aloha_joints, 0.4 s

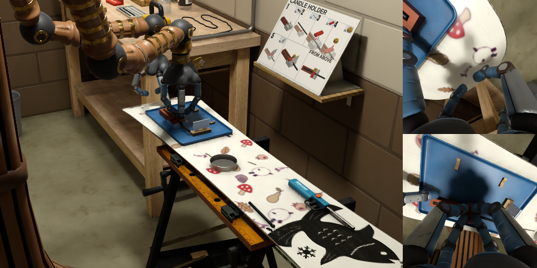R joints -45 24 21 69 -8 -92 148, 620 89 844, -1 0 -100, -54 -84 0, 19, tips 0 -19 179, 19 0 178, 0 19 178, -20 0 178. L joints 46 22 -58 77 11 -89 3, 655 334 815, 2 14 -99, -99 12 0, 26, tips 0 23 163, 146 0 158, 0 -23 163, -142 0 161. Torso joints 571. Base. Camera -425 -1400 1654, 54 71 -44, 80 -60 0
[0.796, 0.388, -1.010, 1.341, 0.185, -1.558, 0.055, 0.13, 0.000, 0.023, 0.163, 0.146, 0.000, 0.158, 0.000, -0.023, 0.163, -0.142, 0.000, 0.161, -0.781, 0.424, 0.362, 1.204, -0.140, -1.602, 2.584, 0.09, 0.000, -0.019, 0.179, 0.019, 0.000, 0.178, 0.000, 0.019, 0.178, -0.020, 0.000, 0.178, 0.571, 0.000, 0.000, 0.000]

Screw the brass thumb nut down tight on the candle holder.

[0.795, 0.388, -1.010, 1.341, 0.186, -1.558, 0.055, 0.13, 0.000, 0.023, 0.163, 0.146, 0.000, 0.158, 0.000, -0.023, 0.163, -0.147, 0.000, 0.157, -0.792, 0.424, 0.377, 1.205, -0.148, -1.598, 2.667, 0.11, 0.000, -0.020, 0.179, 0.020, 0.000, 0.178, 0.000, 0.020, 0.178, -0.022, 0.000, 0.178, 0.571, 0.000, 0.000, 0.000]
